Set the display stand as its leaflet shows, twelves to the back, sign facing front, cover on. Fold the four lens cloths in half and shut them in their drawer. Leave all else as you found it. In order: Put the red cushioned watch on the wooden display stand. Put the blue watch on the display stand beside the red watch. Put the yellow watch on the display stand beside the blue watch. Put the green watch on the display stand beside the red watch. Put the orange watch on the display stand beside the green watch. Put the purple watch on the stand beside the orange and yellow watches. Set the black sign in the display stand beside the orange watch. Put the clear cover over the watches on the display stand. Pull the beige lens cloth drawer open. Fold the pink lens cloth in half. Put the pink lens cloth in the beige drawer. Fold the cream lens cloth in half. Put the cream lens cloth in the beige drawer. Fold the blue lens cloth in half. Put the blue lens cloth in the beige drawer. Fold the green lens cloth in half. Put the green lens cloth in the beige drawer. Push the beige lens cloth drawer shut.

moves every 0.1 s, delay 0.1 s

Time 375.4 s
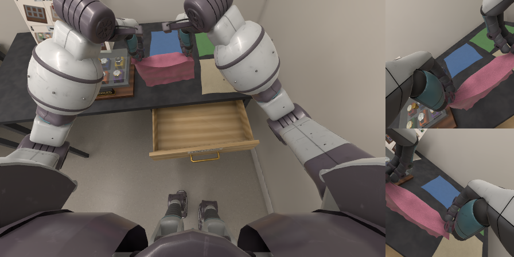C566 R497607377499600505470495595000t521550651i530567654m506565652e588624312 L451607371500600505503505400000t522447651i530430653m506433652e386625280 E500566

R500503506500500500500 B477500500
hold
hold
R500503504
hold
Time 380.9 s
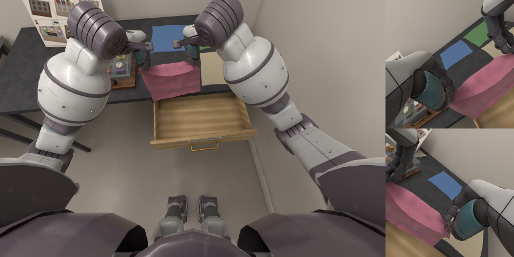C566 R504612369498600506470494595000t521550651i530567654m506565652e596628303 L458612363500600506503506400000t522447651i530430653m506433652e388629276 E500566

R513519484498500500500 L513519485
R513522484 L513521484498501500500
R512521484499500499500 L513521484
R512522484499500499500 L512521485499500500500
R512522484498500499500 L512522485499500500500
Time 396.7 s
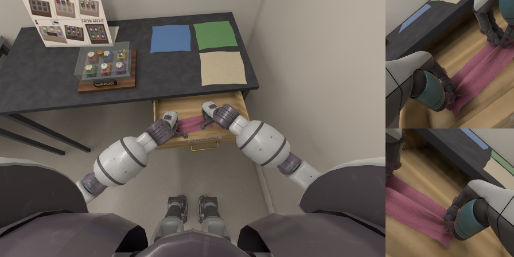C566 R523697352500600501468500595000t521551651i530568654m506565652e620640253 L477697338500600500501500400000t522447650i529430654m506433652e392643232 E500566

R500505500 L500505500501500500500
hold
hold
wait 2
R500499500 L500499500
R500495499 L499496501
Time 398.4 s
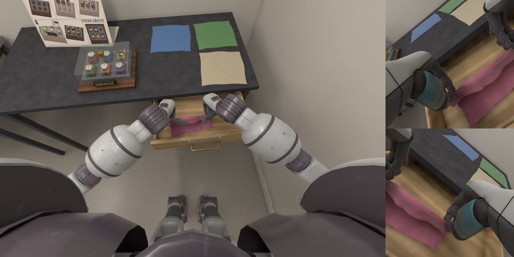C566 R523674349500600501470499595000t521551651i530567654m506565652e624637257 L475675342500600501503501400000t522447650i529430654m506433652e390641240 E500566

R497459505 L497459506
R497458506e497494525 L497458506e500495523
R497459506e496493526 L497459505e500495524
R497459507e494494527 L497459506e502495525
R496460508e491495528 L496460508e503495526
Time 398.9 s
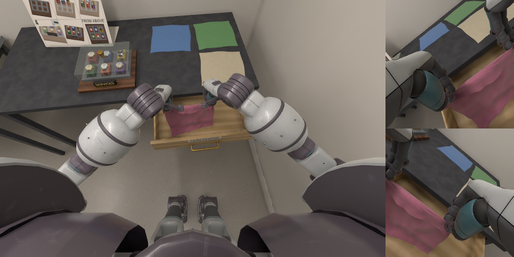C566 R522653352500600501470499595000t521551651i530567654m506565652e622634268 L474654345500600500503500400000t522447650i529430654m506433652e390639250 E500566

R495460511e488494531 L494461511e503494528
R492462514e485494533 L492462514e503492529
R490463517e482493535 L491464517e502491529
R490464519e481491536 L490464519
R489464519e481490536 L490465519
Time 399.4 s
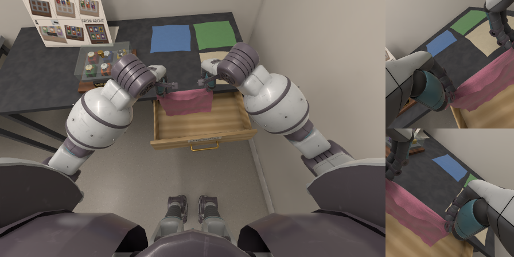C566 R519633358500600500470500595000t521551651i530567654m506565652e616631283 L471633351500600500503500400000t522447650i529430654m506433652e391636264 E500566

R489464518 L490465518
R490465519 L490466519
R489471522 L489471523
R489480528 L488479527
R488489533 L488489533
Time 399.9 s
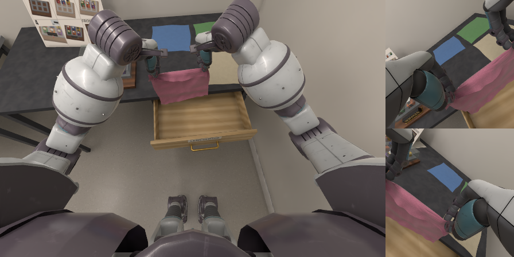C566 R513616369500600500470500595000t521551651i530567654m506565652e605626301 L465616362500600500503500400000t522447650i529430654m506433652e392629279 E500566

R488496538 L488496538
R488500540 L488500540
R488501540 L488501540
R488501540 L488500540
R488501540 L488501540
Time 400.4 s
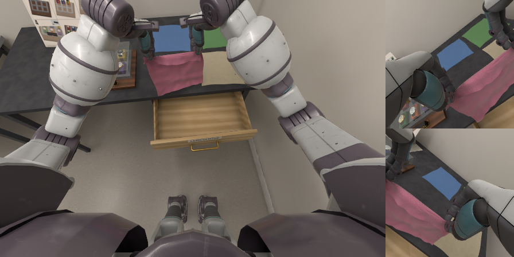C566 R506613387500600499470501595000t521551651i530567654m506565652e595620312 L458613380500600499503499400000t522447650i529430654m506433652e393624288 E500566

R488501540 L487501540
R488501540 L488501540
R488501540 L488501541
R488501537 L489501538
R493501524 L493502524
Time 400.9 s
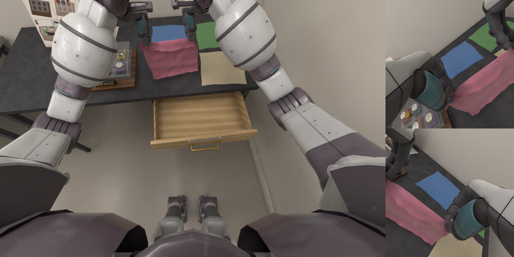C566 R499613408500600499470501595000t521551651i530567654m506565652e585614321 L451613401500600499503499400000t522447650i529430654m506433652e395619297 E500566

L497501509
hold
hold
L500500499501500501500
hold
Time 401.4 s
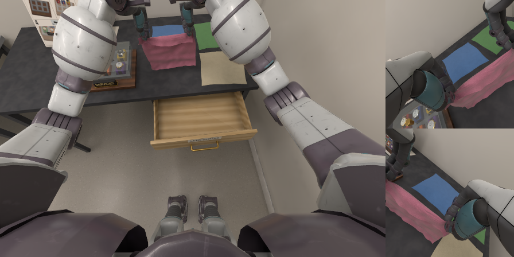C566 R497613414500600500470500595000t521551651i530567654m506565652e582612324 L449613407500600500503500400000t522447650i529430654m506433652e396618299 E500566

R499502501
R500501501 L500500500
hold
R500500500
hold
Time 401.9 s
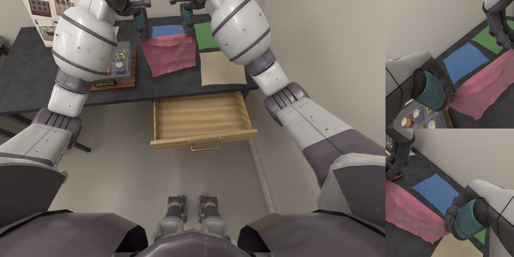C566 R497614414500600500470500595000t521551651i530567654m506565652e582612324 L449614407500600500503500400000t522447650i529430654m506433652e395618299 E500566

hold
R496501516 L495501516
R491501529 L491502530
R491505529 L491504531
R494510519e493494506 L494509520
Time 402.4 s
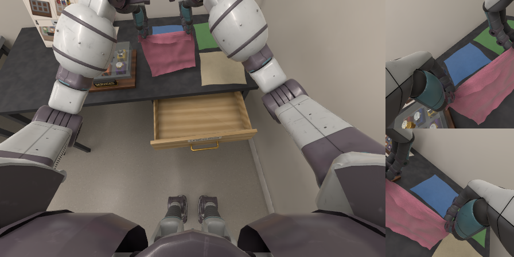C566 R495614420500600500470500595000t521551651i530567654m506565652e578610327 L447614413500600500503500400000t522447650i529430654m506433652e396616302 E500566

R498512506e500501500 L498511508
R500510498 L500510499
R501512491 L502512491
R502515488 L502514487
R502515485 L502515484e492508485
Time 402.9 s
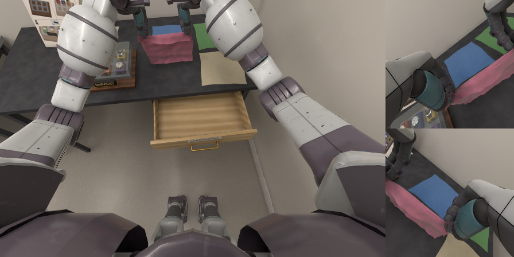C566 R494620424500600500470500595000t521551651i530567654m506565652e577611326 L446619417500600500503500400000t522447650i529430654m506433652e397617301 E500566

R503515483 L502515483
R503516480 L503517480
R503518478 L503518478
R503520478501500500500 L503519477501500499500
R504521478 L503520478
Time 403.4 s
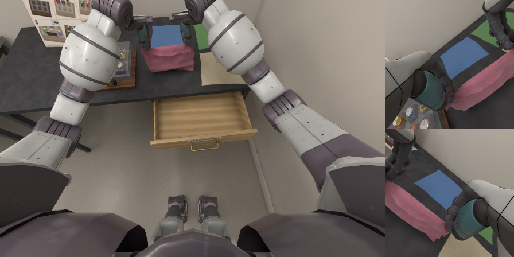C566 R495628414500600501470499595000t521551651i530567654m506565652e582618319 L448628407499600500503500400000t522447650i529430654m506433652e394622292 E500566

R503522477501500500500 L503522477501500500500
R503521478 L503521477
R504521477501500501500 L503521477501500500500
R504521477 L503521477
R503521477 L504521477501500500500
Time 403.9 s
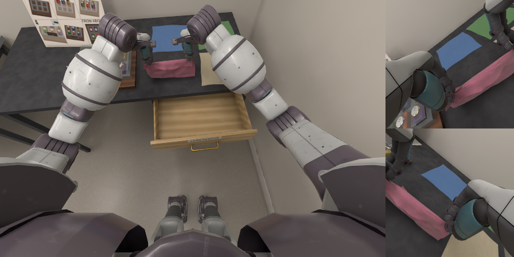C566 R497639402499600503470497595000t521551651i530567654m506565652e589627308 L449638395500600503503503400000t522447650i529430654m506433652e391629279 E500566

R503521478501500500500e513511481 L503521477501500500500
R504521478e513510480 L503521477501500500500
R504522477501500500500e512511478 L503521477
R503521477 L503521478501500500500
R503522477 L503521477
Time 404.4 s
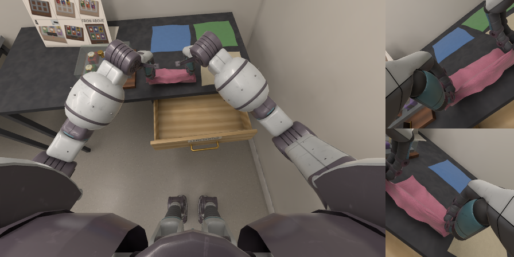C566 R499649391499600505470495595000t521551651i530567654m506565652e595633297 L451649383500600505503505400000t522447650i529430654m506433652e389633266 E500566

R503521478501500500500 L503521478501500500500
R503519480 L503519479501500500500
R503519482501500501500 L503518482501500500500
R502516485501500501500 L502515485502500500500
R502515486502500500500 L502514487
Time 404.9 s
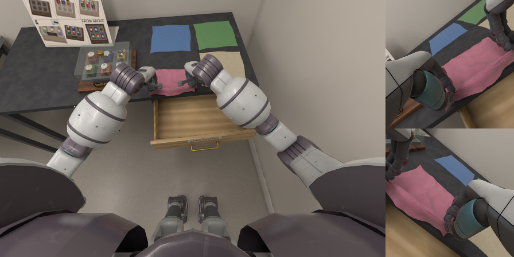C566 R501660380498600507470493595000t521551651i530567654m506565652e600638286 L453659373500600507503507400000t522447650i529430654m506433652e387637253 E500566

R502514488 L501514487502500500500
R502513489501500500500 L501513488e496500485
R502510490501500501500 L501512490501500500500
R501507493 L501507494
R501505496501500500500 L501505496
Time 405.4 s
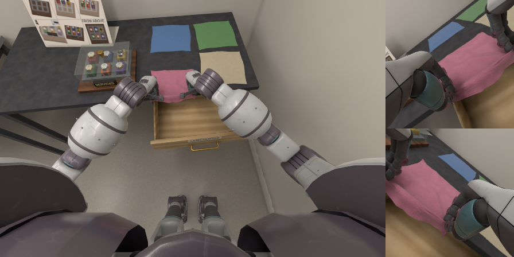C566 R502666374497600509470490595000t521551651i530567654m506565652e603641278 L454666367500599510503510401000t522447650i529430654m506433652e386638245 E500566

hold
hold
hold
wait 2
R500499499
hold
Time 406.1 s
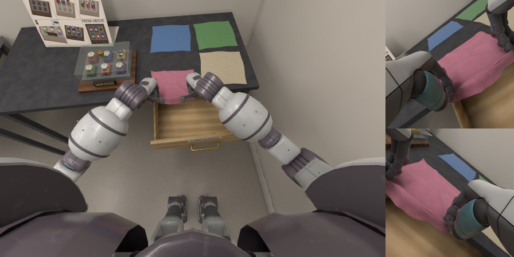C566 R502668373497599510470489595000t521551651i530567654m506565652e604641277 L454667366500600510503510401000t522447650i529430654m506433652e386638244 E500566

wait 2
Rt502510497i500492497m500499500
Rt502507498i500494498m501500500 Lt501491497i500508497
L500500500501500500500t501492498m500501500
R500499500t501502500i500498499m500502501 Lt500498500i500504499m500499501
Rt500496501i500502500m499505501 Lt500506501i500500501m500496501
Rt500493502i500504501m499506502 L500499500t499509502i500498501m500495502
Rt500492502 Lt500510502i500497501
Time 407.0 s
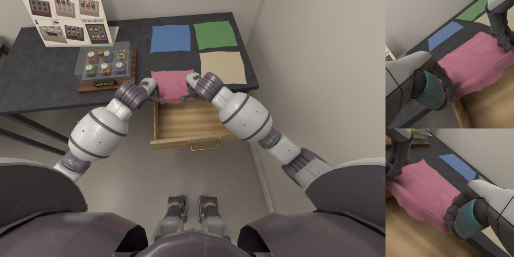C566 R502667372497599510470489595000t521550652i530569654m506568653e604641277 L454667366500599511503511401000t522448651i530431654m506432653e386638243 E500566

Rt500496501 Lt500505502
Rt500497500i500502500m500502500 Lt500504501i500497500m500497500
Rt500497500i500503500m500503500 Li500497500m500497500
R500499500
hold
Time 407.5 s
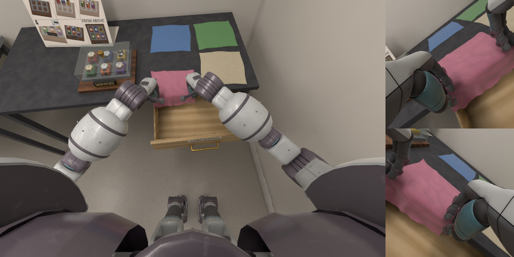C566 R502667372497599510470489595011t521542653i530573655m505574655e604641277 L454667366500599511503511401011t521458654i530426655m506426655e386638243 E500566

hold
hold
Rt501498500i500502500m500502500 L500499500t500502500i500499500m500499500
R500499501t501497500i500503500m500503500 L500498501t500503500i500497500m500497500
R500497503t500499500i500501500m500501500 L500497503t500501500i500499500m500499500
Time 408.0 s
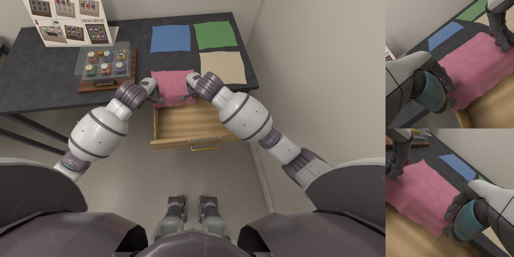C566 R502667372497599510470489595014t521540654i530575655m505575655e604641277 L454667366500599511503511401013t521459654i530425655m506425655e386638243 E500566

R500494505t500497500i500504500m500503500 L499495506t500504500i500496500m500496500
R500493506t500498500i500502500m500501500 L499494509t500501500i500499500m500499500
R499493507t500495500i500505500m500505500 L499493510t500504500i500496500m500496500
R499494508499500500500t500499500i500501500m500501500 L499495511499500500500t500501500i500499500m500499500
R499496511498500500500t500496500i500503500m500504500 L498497514498500500500t500504500i500496500m500496500
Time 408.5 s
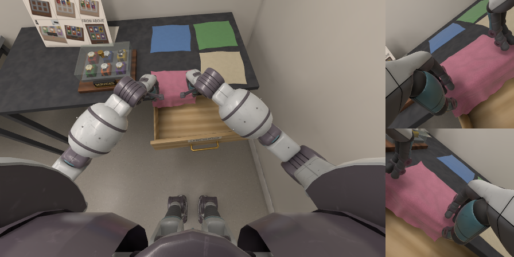C566 R502664375497599510470489595023t521536654i530580655m505579655e603640279 L454664369500599511503511401021t521463654i530421655m506421655e387638247 E500566

R498499515497500499500t500499500i500501500m500501500e495494516 L498500517497500500500t500501500i500499500m500499500
R498501517497500499500t500496500i500504500m500504500e494494518 L498501520497500500500t500504500i500496500m500496500
R498501517497500499500t500499500i500501500m500501500 L499501520496500500500t501501500i500499500m500499500
R499502516496500499500t500496500i500504500m500504500 L498501520496500500500t501504500i500496500m500496500
R498500515497500499500t500499500i500501500m501501500 L499500518497500500500t500501500i500499500m500499500
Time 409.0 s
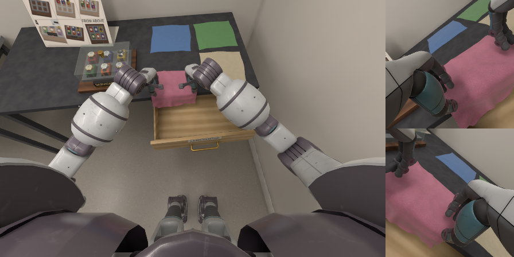C566 R501664382499600505470494595031t521532654i530584655m505584655e600638286 L453664377500600505503505400029t521467654i530417655m506417655e389637256 E500566

R499500512498500500500t500496500i500504500m501504500 L499500514498500500500t500504500i500496500m500496500
R499501507498500500500t500493500i500506500m500506500 L499501509t500507500i500494500m500494500
L499500504499500500500t500507500i500494500m500493500
R500499501 Li500496500
L500499500500500500500
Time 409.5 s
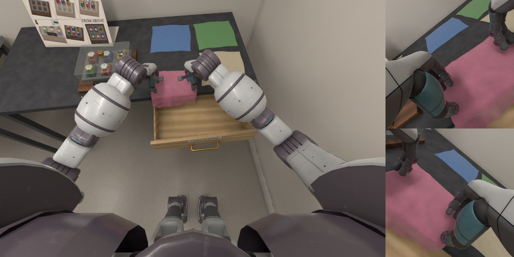C566 R501664387499600501470499595044t521526653i530590655m506590655e596636291 L452664384500600501503501400043t521474654i530410655m505410655e391636263 E500566

hold
hold
R500505502 L500505501
R499510503 L500510502
R499512503 L500512501
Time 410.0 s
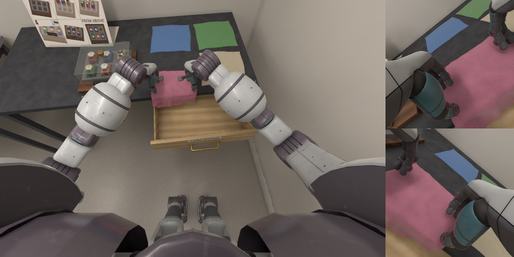C566 R501665388499600501470499595046t521524653i530591655m506591655e596636291 L452665384500600501503501400046t521475654i530409655m505408655e391636263 E500566

R499508502 L500508501
R500505500 L500505500
R500504499 L500504500
hold
hold
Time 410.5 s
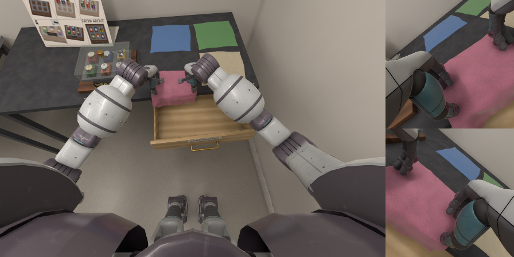C566 R501669388499600501470499595046t521524653i530591655m506591655e596637291 L452669384500600501503501400046t521475654i530409655m505408655e392637262 E500566

hold
Lt500501500
Rt501499500
R500501501
R500502501t501501500i500498500m500498500 Lt501499500i500501500m500501500
Rm500499500 Lt501497500i500502500
R500502502t501505499i499497499m500498499 L500502502t501493499i500505499m500503499
R499502503t501511499i499493499m500496499 Lt501486497i500509498m500505498
R499502504t501518497i500490498m500494499 L500502504t502480496i500512498m500507498
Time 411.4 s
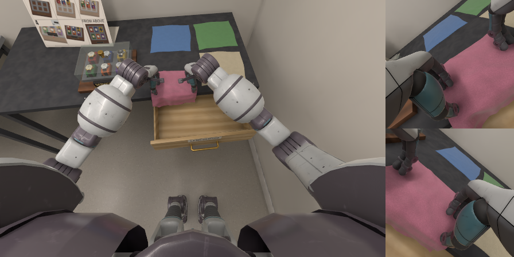C566 R501669388500600501470499595044t521525653i530588654m506589654e595637291 L452669385500600501503501400040t521472653i530412654m505410654e392637263 E500566

R499502504t502521496i500490498m500495499 L499501504t501485497i500509498
R499502504t502517496i500491498m500494499 L499501504t501490498i500507499m500505500
R499501503t501510498i500494499m500495499 L500500503t500493499i500505499m500505500
R499500502t500506499i500495499m500495499 L500500502t500495499i500504500m500504500
R500500502t500504500i500496500m500496500 L500501502t500495499i500504499m500505499
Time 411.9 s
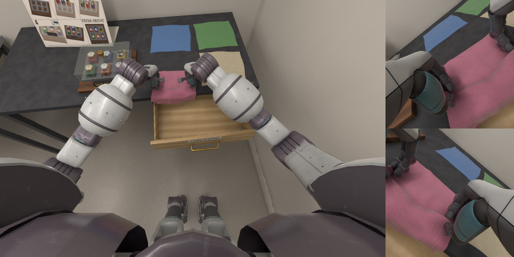C566 R500669389499600501470499595009t523548649i530574652m506581653e595637291 L452669386500600501503501400009t523452649i530426652m506419653e392637263 E500566

R500500503t500503500i500496500m500496500 L500501503i500503500m500504500
Rt500501500i500498500 Lt499501501i500501500
Rt499498501i500500501 Lt499504502i500498501
R500501500t499495502i500502501m500500501 Lt499506503i500497502m500500501
Rt499494502i500503501 Lt499506502i500497502m500499501
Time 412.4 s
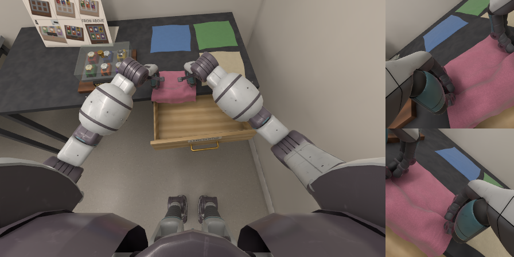C566 R500669390499600501470499595004t523549650i530572653m506576653e594637292 L452669387500600501503501400006t522451650i530427652m506423653e393637264 E500566

Rt499494502i500503501m500500501 Lt499505502
Lm500500501
Rt500496502 Lt500504502i500498501
R500502500i500501501 Lt500504501
Rt500496501 Li500499500
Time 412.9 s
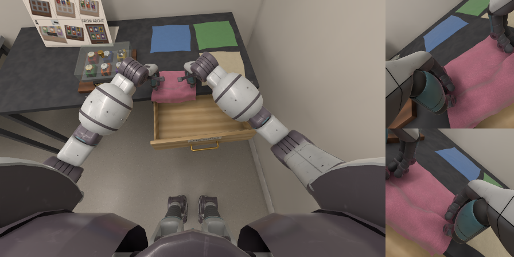C566 R500669391499600501470498595010t522545652i530575654m506576654e594637292 L452669387500600501503501400011t522455652i530425654m506424654e393637264 E500566

hold
Rm500500501
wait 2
R500503500 L500502501
R500503501
R500503502t499496501i500501500m500501500 L500502502t499504501
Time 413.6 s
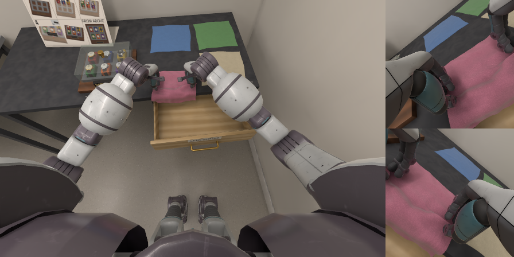C566 R500669391499600502470498595011t522543652i530575654m506575654e594637292 L452669387500600501503501400012t522456652i530424654m506424654e393637264 E500566

R499503502t499498501m500500501 Li500500501m500501501
R499503503t500500501i500499500m500499500 L500503503t500501500m500500501
Rt501505499i500495499m500498499 Lt501493498i500505498m500502499
R500504503t501513496i500490497m500496498 L500503503t501485496i500509497m500504498
Rt502518494i500489496m500494498 Lt502483495i500510496m500504498
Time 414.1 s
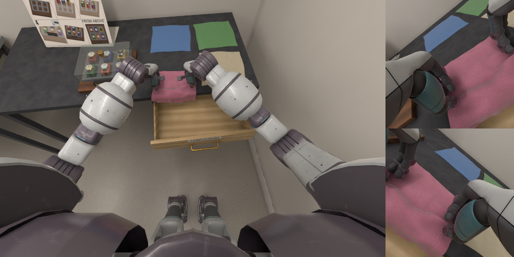C566 R499669392499600501470499595010t521542653i530572654m506574654e593637293 L452669388500600501503501400009t522456652i530427653m506426654e393637265 E500566

R499503504 L500502504
R499502504 L500501503t501493498m501503500
hold
Ri499494498 Lm500502500
Lt501493498i499505499m500503499
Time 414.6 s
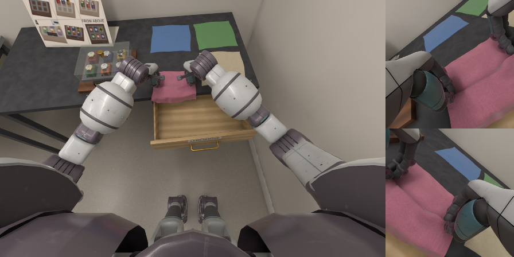C566 R499669392499600501470499595000t522549651i530568652m506568652e593636293 L452669389500600501503501400000t522446650i530432652m506430653e394637265 E500566

Ri500493498m500499500 Li499506499
Rt502511497
Lt501492497i500507498m500503499
Ri499493498m500499500
Rt501512496i499492497m500498500 Lm500503499
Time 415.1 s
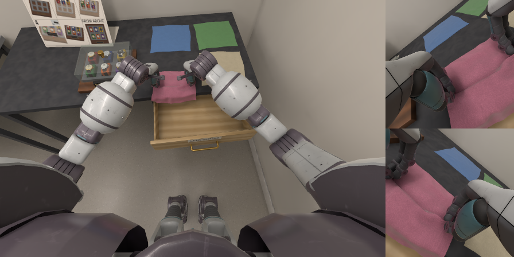C566 R499669392499600501470499595000t522550651i530568653m506568652e593636293 L452669389500600501503501400000t522446650i530432653m506430653e394637265 E500566

Ri499491497 Lt501491497
Ri500491497
Rt502513496 Lm500503499
Rm500498499 Li500507497m500504499
Ri499491497
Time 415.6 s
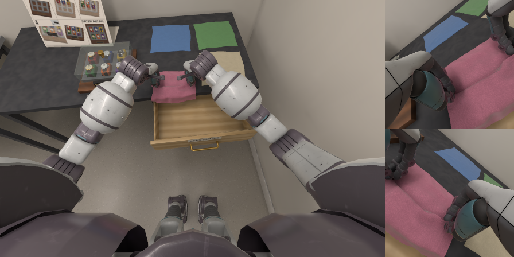C566 R499669392499600501470499595000t522550651i530568653m506567653e593636293 L452669389500600501503501400000t522446650i530432653m506430653e394637265 E500566

Rt502513495i499490496
R501501501 L499501501
R501498501m501497499 L499498501
R501494501 L499493500
R501488501 L499488500t501491497
R501484501 L499484500i499508498
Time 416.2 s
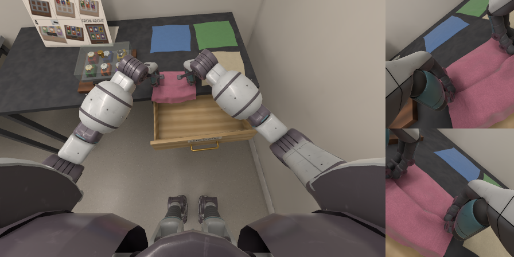C566 R499668392499600501470499595000t521550651i529568653m506566653e593636293 L452667388500600501503501400000t522445650i530432653m506433653e393637265 E500566

R501481501m500498499 L500481499t501491497e495494506
R501479500 L500478498i499508497m500502499
R501474499e503492510 L500474496t502490496m500503499
R501470497e504491511 L501470495i500509496
R502467497 L502467494499500500500i500509497
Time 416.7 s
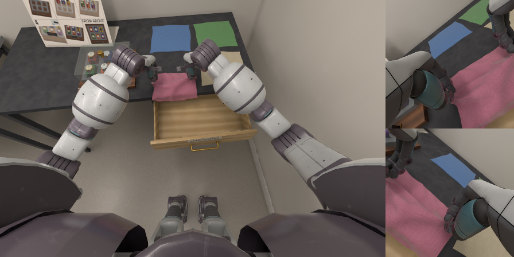C566 R500656392499600502470498595000t521550651i529568653m506566653e594634296 L452656388500600502503502400000t521445650i530432653m506434652e391634268 E500566

R502465497499500500500 L502466493t500508503i500497501m500497502
R503468496 L502468492t500504503i500501501m500500502
R504469494 L503470490499500500500i500502501m500501502
R507476487499500499500 L507476485i500504501
R512485479 L512486477t501498499i500502499m500501500
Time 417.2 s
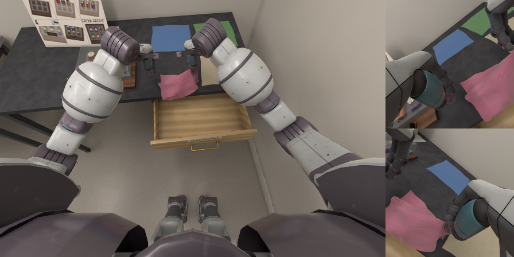C566 R502639390499600501470499595000t521550651i529568653m506566653e595629302 L453639383500600501503501400000t521449653i530432655m506434654e390631273 E500566

R517493471 L517493469t501489496i499507497m500503498
R520497466499500500500 L520497465t502482494i499511495m501506497
R520499464 L521499464t502481493i499512495m501506497
R521501464e527502476 L521501465t503483494e504507490
R520504465e527501475 L520504465e503507489
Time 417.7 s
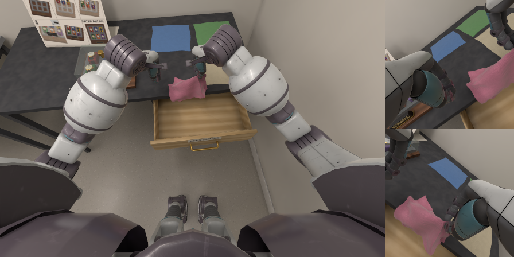C566 R511636374500600501470499595000t521550651i529568653m506566653e605631294 L463636367500600501503501400000t521446652i530434654m506437653e391634268 E500566

R518507466e525501473 L517506466
R515513466 L516513466
R513517467 L513517467499500500500
R511523467 L511522467
R510524468 L510523469
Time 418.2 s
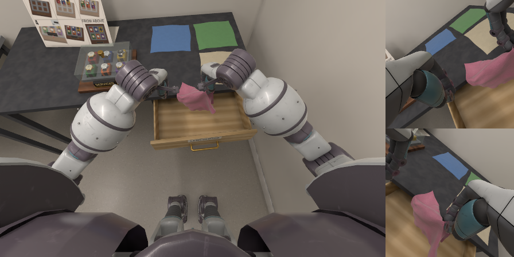C566 R520642357500600500470500595000t521550651i529568653m506566653e618632279 L472642350500600501503501400000t521446652i529434654m506437653e392638259 E500566

R510524470 L510523470
R509524473 L509523472
R507523477 L507523476
R504523481 L504523482
R502523485 L503523485e494500482
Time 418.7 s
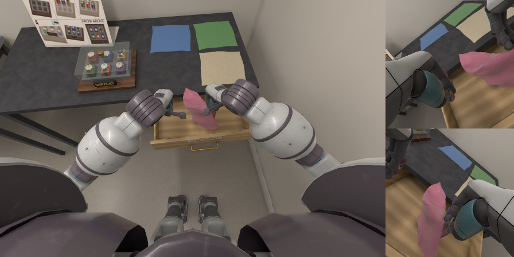C566 R525654343500600500470500595000t521550651i529568653m506566653e627633263 L476654336500600501503501400000t521446652i529434654m506437653e392641245 E500566

R502523487 L501523487e494499483
R503522488 L501521488e496499483
R502518489 L502517489
R501513491 L502513491
R500508495 L501508495
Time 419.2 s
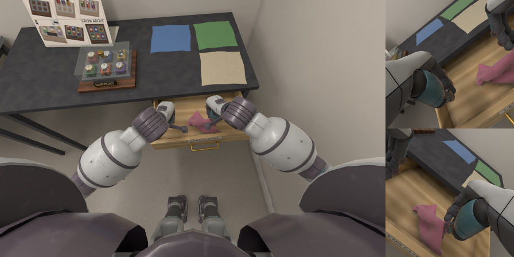C566 R526664336500600500470500595000t521550651i529568653m506566653e630634253 L478664329500600500503500400000t521446652i529434654m506437653e390641235 E500566

L500503499
hold
hold
hold
hold
hold
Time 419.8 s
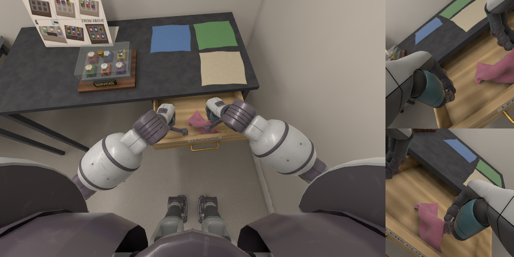C566 R526665335500600500470500595000t521550651i529568653m506566653e630634251 L478665329500600500503500400000t521446652i529434654m506437653e390641233 E500566

hold
hold
R500499500
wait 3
R501500500 L500501501t502487496i500510497m500503499
R502500501 L501502502500501500500t502486495i500511496m500504499
R504500503500499500500 L503503503t502492496i500507497m500501499
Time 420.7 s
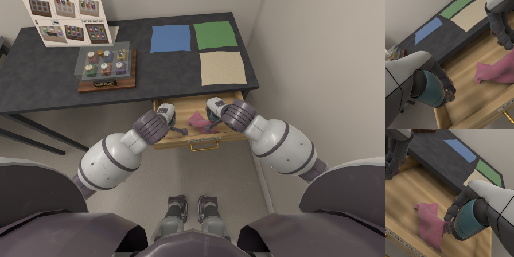C566 R526665335500600500470500595000t521550651i529568653m506566653e630634251 L478666329500600500502500400000t521446653i530433655m506437654e390641233 E500566

R506501504500498500500 L504504504500502500500t501499499i500504499m500499500
R508501504500498500500e511491503 L505505505500503500500t501507501i500497500m500493501
R508500504500498500500 L504505505500503500500t501505501i500499500m500496501
R507500504500498500500 L504504505500502500500t501507501i499496500m500494501
R507500505500498500500 L504504505500502500500t500503500i500499500m500499500
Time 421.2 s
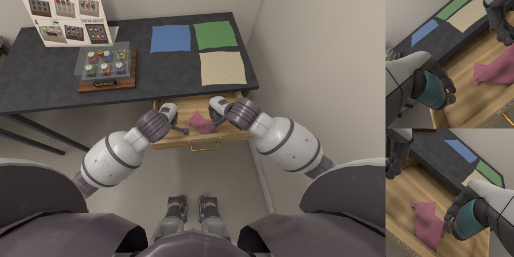C566 R529665337500600500467500594000t521550651i529568653m506566653e634631252 L480668331500600500498500400000t522451653i530432655m506432654e391642235 E500566

R508500505500498500500 L504505505500503500500t500505500i500496500m500496500
R507500504500498500500 L504505505t500501500i500499500m500499500
R507500504500498500500 L504504505500502499500t500504500i500495500m500496500
R508500505500498500500 L505504504500503499500t500501500i500498500m500498500
R508500505 L504505505500503500500t500504500i500495500m500495500
